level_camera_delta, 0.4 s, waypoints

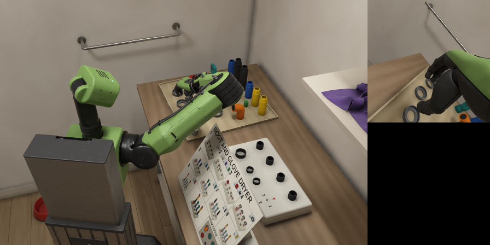R -15 1024 1309, -2 96 28, -62 -23 75, 52, tips 15 13 124, 24 80 125, 6 80 125, -10 40 66. Base. Camera 1187, -1 67 75, 100 2 0

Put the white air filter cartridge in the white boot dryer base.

R534558452460462508501t500499500i500500500m500500500r500500499
